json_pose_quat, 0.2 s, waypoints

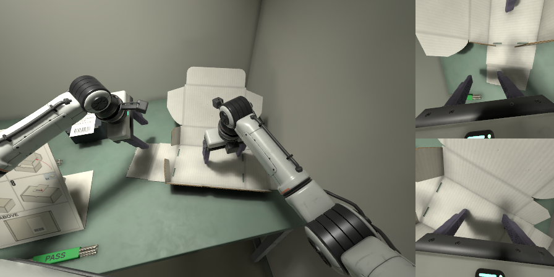R 545 33 17, 20 10 -98, 43 -90 0, 105. L 540 299 85, 40 -6 -92, -89 -29 -37, 75. Base. Head 10 50. Camera 143 13 582, 64 11 -76, 17 -98 0
{"right": {"position": [0.545, 0.033, 0.017], "rotation": [0.025, -0.969, -0.220, -0.109], "gripper": 0.105}, "left": {"position": [0.540, 0.299, 0.085], "rotation": [0.100, -0.781, 0.589, -0.180], "gripper": 0.075}, "base": [0.000, 0.000, 0.000], "head": [0.174, 0.871]}

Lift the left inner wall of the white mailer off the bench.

{"right": {"position": [0.542, 0.030, -0.002], "rotation": [0.024, -0.970, -0.222, -0.102], "gripper": 0.106}, "left": {"position": [0.539, 0.325, 0.081], "rotation": [0.134, -0.753, 0.625, -0.155]}, "head": [0.173, 0.872]}
